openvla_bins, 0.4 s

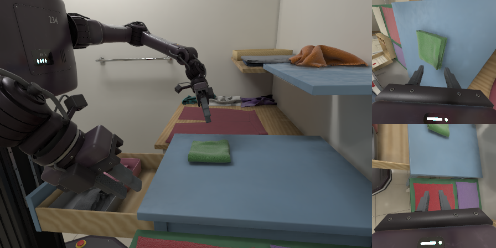R -102 111 394, 54 60 59, 84 -46 -29, 24. L 83 -28 856, 21 91 -36, 13 34 93, 52. Base. Camera 510, -4 -94 -33

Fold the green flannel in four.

128 128 128 128 128 128 55 126 137 104 167 129 123 140 128 128 128
